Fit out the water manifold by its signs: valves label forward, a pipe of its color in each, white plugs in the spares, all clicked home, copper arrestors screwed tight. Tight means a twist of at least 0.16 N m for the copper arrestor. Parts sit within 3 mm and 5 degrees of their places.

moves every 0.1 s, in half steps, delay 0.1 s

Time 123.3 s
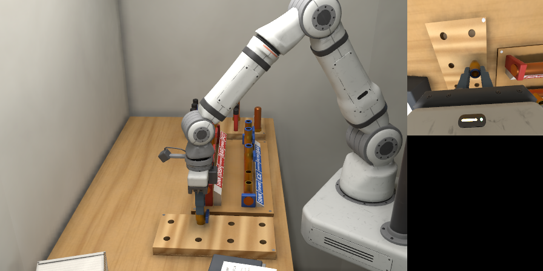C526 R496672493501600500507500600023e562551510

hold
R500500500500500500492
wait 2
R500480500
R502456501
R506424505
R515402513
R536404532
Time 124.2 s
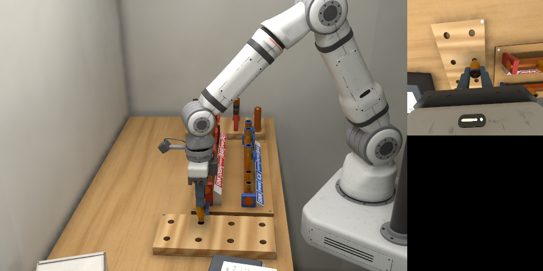C526 R497661494501600500507500600023e571546513

R557420550
R572446563
R581468571
R587484577
R587492577
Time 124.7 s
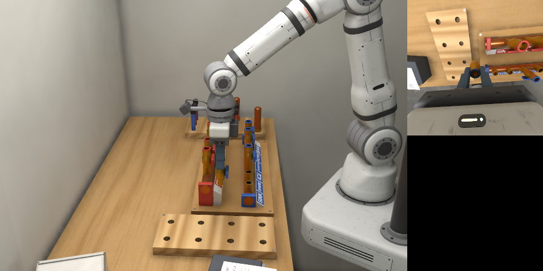C526 R514645509500600499507501600023e595538521

R577502567
R560514556
R536522534
R515524513
R502516501
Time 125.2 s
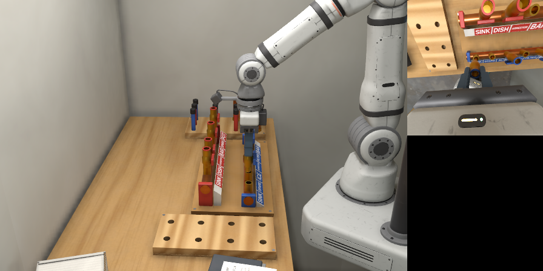C526 R529647523501600499507501600023e606537523

hold
hold
hold
R500516500
R500530503
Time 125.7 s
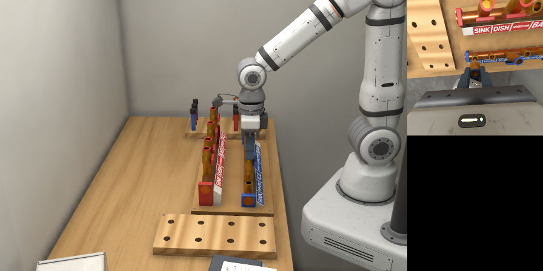C526 R529649522501600500507500600023e604537523

R499534502
R500528500
R501524498
R500524500
R500520500
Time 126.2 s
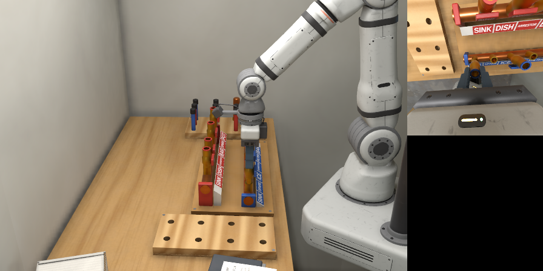C526 R529657523501600500507500600023e598538523

R500520500
R500520500
R500522500
R502526501
R503528500
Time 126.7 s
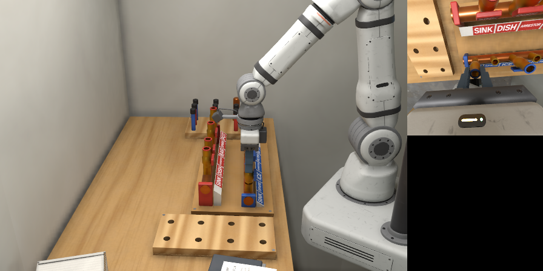C526 R529660523500600500507500600023e596538523

R503526500
hold
hold
R503508500
R503498500
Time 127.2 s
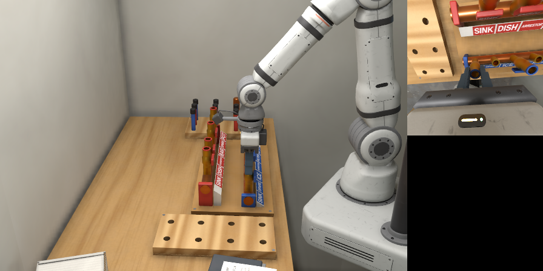C526 R529661523500600500507500600023e596538523

R503494500
hold
hold
R502496501500500500510
hold
hold
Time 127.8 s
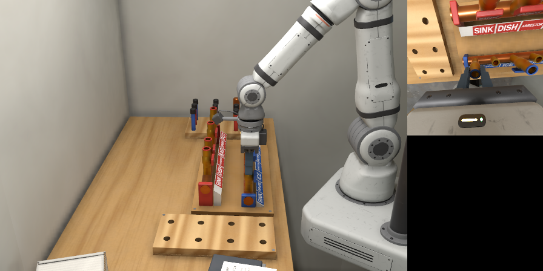C526 R529660523500600500507500600033e597538523

R500494500
R500480500501500498497
R502460501
R499432507
R494412519
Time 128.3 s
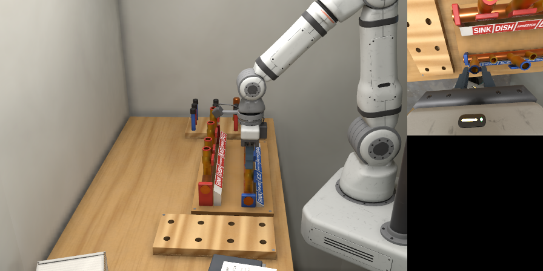C526 R529652523500600500507500600030e603537523

R483418546
R474438573
R465464592
R463486600
R463502603
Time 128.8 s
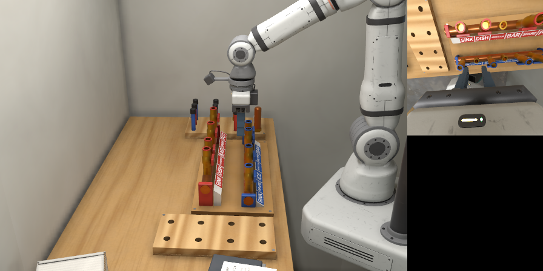C526 R522637542500600499507500600030e603537525

R461510605
R461512605
R460514603
R460516603
R460516603
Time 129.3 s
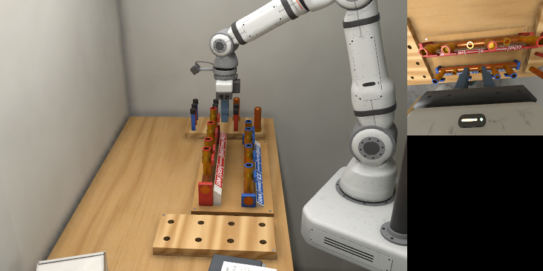C526 R512640570501600499507501600030e587541535

R463516603
R463516603
R461516602
R460514603
R461514602
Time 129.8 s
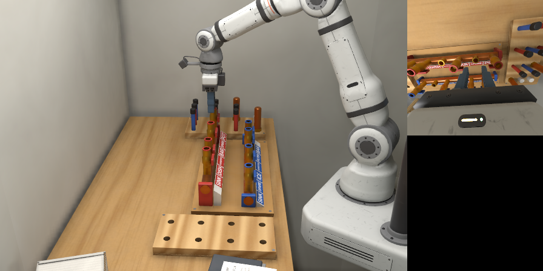C526 R501644597501600499507501600030e572549550

R461514602
R461514602
R461514602
R463518600
R464522596
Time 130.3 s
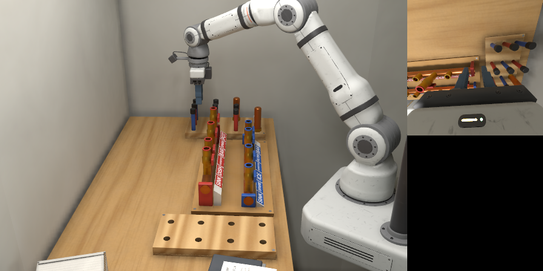C526 R491647624500600499507501600030e559564567

R471534578
R481544555
R491540529
R496528510
R498514499
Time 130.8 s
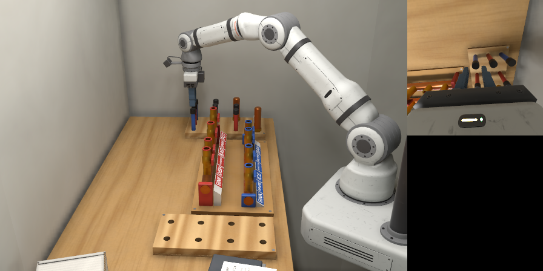C526 R486657637500600499507501600030e553576577

hold
hold
hold
R502514501
R500528503
